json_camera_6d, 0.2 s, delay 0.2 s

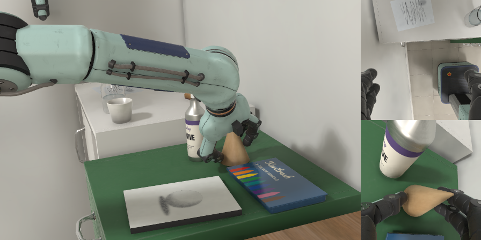R 114 58 1021, 20 49 85, 77 -62 18, 49, tips 0 -35 176, 15 37 178, -15 35 178. L -430 -335 1399, 7 95 30, 30 27 -92, 152, tips 0 92 177, 15 -91 178, -15 -91 178. Camera 1154, -7 -95 -30
{"right": {"position": [0.114, 0.058, 1.021], "rotation": [-0.613, -0.611, 0.501, 0.765, -0.618, 0.182], "gripper": 0.049, "thumb": [0.000, -0.035, 0.176], "index": [0.015, 0.037, 0.178], "middle": [-0.015, 0.035, 0.178]}, "left": {"position": [-0.430, -0.335, 1.399], "rotation": [0.951, -0.158, 0.265, 0.300, 0.266, -0.916], "gripper": 0.152, "thumb": [0.000, 0.092, 0.177], "index": [0.015, -0.091, 0.178], "middle": [-0.015, -0.091, 0.178]}}

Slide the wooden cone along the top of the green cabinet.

{"right": {"position": [0.052, 0.076, 0.983], "rotation": [-0.629, -0.605, 0.488, 0.755, -0.624, 0.200], "gripper": 0.047, "thumb": [0.000, -0.035, 0.176], "index": [0.015, 0.034, 0.178], "middle": [-0.015, 0.035, 0.179]}, "left": {"position": [-0.430, -0.336, 1.398], "rotation": [0.951, -0.159, 0.265, 0.300, 0.268, -0.916], "gripper": 0.152, "thumb": [0.000, 0.092, 0.177], "index": [0.015, -0.091, 0.178], "middle": [-0.015, -0.091, 0.178]}}
